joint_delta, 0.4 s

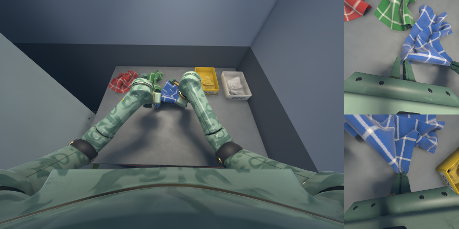R joints 28 -5 -27 93 44 -126 10, 495 -62 867, 28 3 -96, 85 -48 23, 2. L joints 31 16 -43 108 50 -117 78, 490 104 888, 46 -1 -89, -9 -99 -4, 9. Torso joints 364. Base. Head 0 60. Camera 124 0 1384, 50 0 -87, 0 -100 0

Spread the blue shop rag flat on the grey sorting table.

R467502514618435482578498 L515494486534483479489496 B500500500
